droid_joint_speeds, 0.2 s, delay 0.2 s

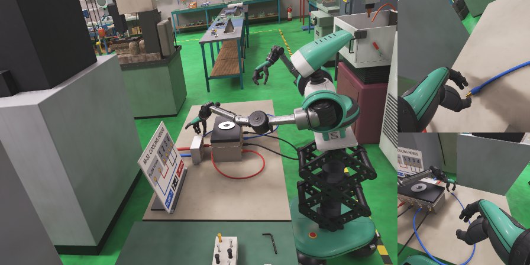R joints 23 66 35 134 99 -95 51, 366 -253 259, -2 49 -87, 100 4 0, 26, tips 15 26 124, 24 67 125, 6 67 125, -10 40 66, -21 39 60. L joints 87 -2 -54 36 52 -62 0, 726 -26 41, 0 0 -100, -86 51 0, 28, tips 15 -25 125, 24 -68 125, 7 -68 126, -18 -145 97, -38 -123 85. Torso joints 194. Base. Camera 232 1555 880, 27 -85 -45, -96 -23 -14

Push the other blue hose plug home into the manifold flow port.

[0.01, 0.01, 0.00, -0.01, 0.01, 0.00, 0.00, 0.73, 0.000, 0.000, 0.000, 0.000, 0.000, 0.000, 0.000, 0.000, 0.000, 0.000, 0.000, 0.000, 0.000, 0.000, 0.000, 0.03, 0.03, -0.19, 0.07, 0.12, 0.03, 0.11, 0.71, 0.000, 0.000, 0.000, 0.000, 0.000, 0.000, 0.000, 0.000, 0.000, 0.000, 0.000, 0.000, 0.000, 0.000, 0.000, -0.004, 0.000, 0.000, 0.00]
